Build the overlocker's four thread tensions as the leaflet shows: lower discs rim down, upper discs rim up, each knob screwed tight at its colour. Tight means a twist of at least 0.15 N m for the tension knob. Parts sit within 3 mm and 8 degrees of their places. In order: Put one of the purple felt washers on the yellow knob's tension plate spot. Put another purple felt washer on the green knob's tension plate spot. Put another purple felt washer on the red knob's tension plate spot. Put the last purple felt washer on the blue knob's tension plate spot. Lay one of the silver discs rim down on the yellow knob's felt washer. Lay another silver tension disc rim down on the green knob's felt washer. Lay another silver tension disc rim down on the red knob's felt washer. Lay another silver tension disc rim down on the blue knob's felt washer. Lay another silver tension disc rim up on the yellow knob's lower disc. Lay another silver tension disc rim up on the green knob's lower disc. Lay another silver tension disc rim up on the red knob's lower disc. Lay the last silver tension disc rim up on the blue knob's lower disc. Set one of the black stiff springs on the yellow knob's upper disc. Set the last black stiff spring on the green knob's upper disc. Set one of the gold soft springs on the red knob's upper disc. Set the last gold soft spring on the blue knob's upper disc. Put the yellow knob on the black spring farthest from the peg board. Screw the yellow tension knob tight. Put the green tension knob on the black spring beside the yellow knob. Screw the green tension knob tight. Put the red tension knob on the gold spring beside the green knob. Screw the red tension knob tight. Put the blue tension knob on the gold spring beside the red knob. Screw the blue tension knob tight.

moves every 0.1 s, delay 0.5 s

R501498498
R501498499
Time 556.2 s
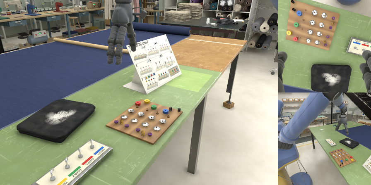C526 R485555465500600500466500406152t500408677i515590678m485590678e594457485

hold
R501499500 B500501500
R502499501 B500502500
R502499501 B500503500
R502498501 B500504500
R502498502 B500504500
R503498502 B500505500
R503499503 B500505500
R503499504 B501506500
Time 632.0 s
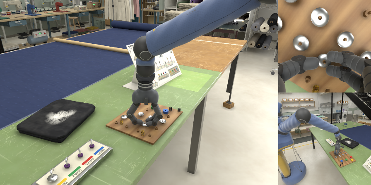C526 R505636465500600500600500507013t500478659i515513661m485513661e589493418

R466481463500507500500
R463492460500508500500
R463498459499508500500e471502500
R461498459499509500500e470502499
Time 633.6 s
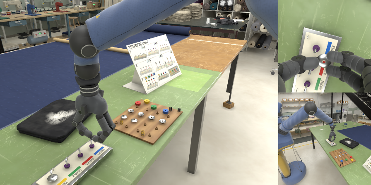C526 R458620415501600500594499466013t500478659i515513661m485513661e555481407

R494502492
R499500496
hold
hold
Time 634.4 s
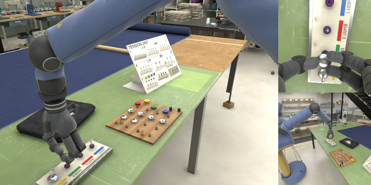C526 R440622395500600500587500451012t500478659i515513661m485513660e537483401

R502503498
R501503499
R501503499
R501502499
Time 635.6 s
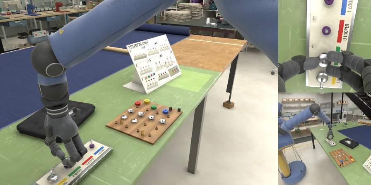C526 R440627395500600500587500451012t500478659i515513661m485513660e537485402

R500504499
R501504499i500496498
R501503498m500496498
R501502498
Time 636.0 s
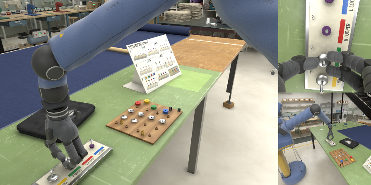C526 R440629395500600500587500451012t500478659i515513661m485513660e536486402

R501501499
R501500499
hold
hold
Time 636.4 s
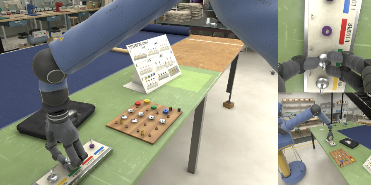C526 R440631395500600500587500451012t500478659i515513661m485513661e535487402

Rt500503498i500498498m500498498
Rt500499499i500505499m500505499
Rt500494501i500512500m500512500
Rt500493500i500513500m500513500
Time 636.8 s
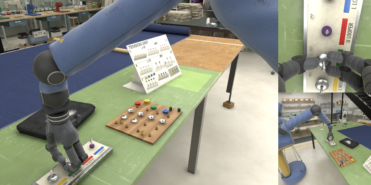C526 R440632395500600500587500451012t500478659i515513661m485513661e535488402

Rt500493500i500512500m500511500
Ri500506500m500506500
Rt500499499
hold
hold
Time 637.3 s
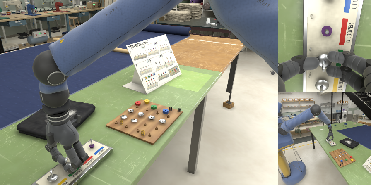C526 R440632395500600500587500451017t500477659i515516660m485517660e535488402

hold
R500495499m500499500
R500490499
R501481499500502500500
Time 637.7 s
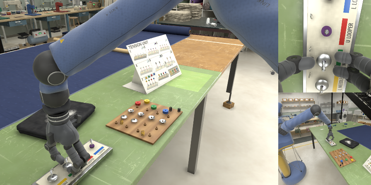C526 R440632395500600500587500451034t500471658i515527660m485527660e535488402

R502470500500504500500e509493500
R508469510500506500500
R520479526500507500500
R527489538500508500500
R530495541500508499500
R530498541500508499500
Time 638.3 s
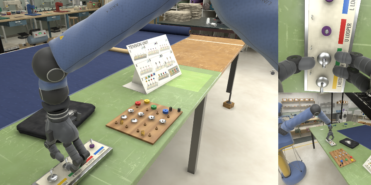C526 R440629395500600500587500450034t500471658i515527660m485527660e536486402

R530498540500508500500e527511514
R530498541501509500500e527513514
R530498541501509499500
R530499541501509499500
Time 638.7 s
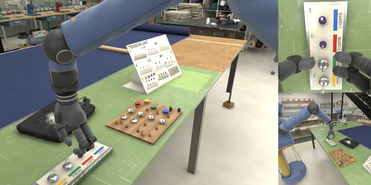C526 R447620405499600500581501442034t500471658i515527660m485527660e547484405

R531499541501510500500
R530498541501510500500
R530498541501509499500
R529499540501509499500e516513508
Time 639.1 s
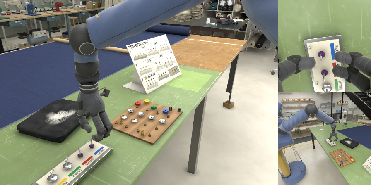C526 R459620423499600499573500432034t500471658i515527660m485527660e560487411

R530501540501509500500
R530505541500509500500
R529510539501508499500
R524516532501508499500
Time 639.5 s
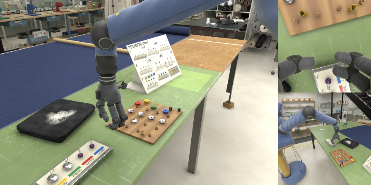C526 R472620442499600500563500422034t500471658i515527660m485527660e571490415

R518522524501508500500
R511522514501507500500
R506518506501506500500
R503511501501505500500
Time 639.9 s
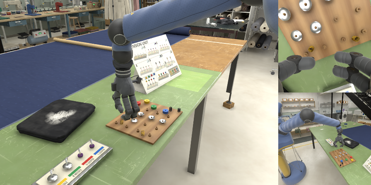C526 R484621460499600499552499415034t500471658i515527660m485527660e580495418

hold
hold
R500498498
hold
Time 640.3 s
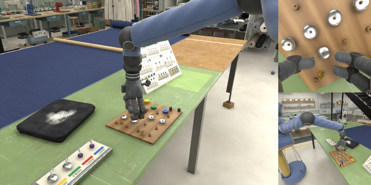C526 R492630472500600499542499409034t500471658i515527660m485527660e581501420

hold
R500501499
R501504499
R501505499
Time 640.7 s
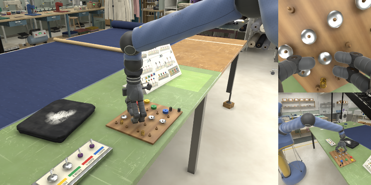C526 R493633472500600500538500407034t500471658i515527660m485527660e582503421

R501504499
hold
hold
Rt500504500i500496500m500496500
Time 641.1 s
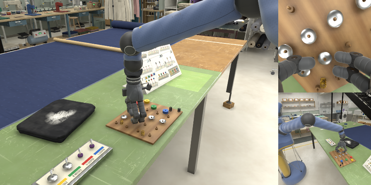C526 R492634472500600500538500407034t500471658i515527660m485527660e581503421

Rt500505500i500495500m500495500
Ri500495500m500495500
Rt500503501i500495500m500495500
Rt500502501i500495500m500495500
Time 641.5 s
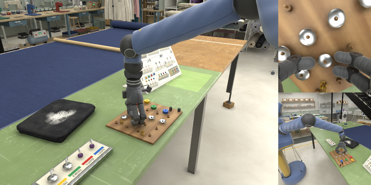C526 R492637472500600500538500408034t500471658i515527660m485527660e581504421

Rt500503500i500495500m500495500
Rt500504500i500495500m500495500
Rt500504500i500495500m500495500
Rt500504500i500495500m500495500
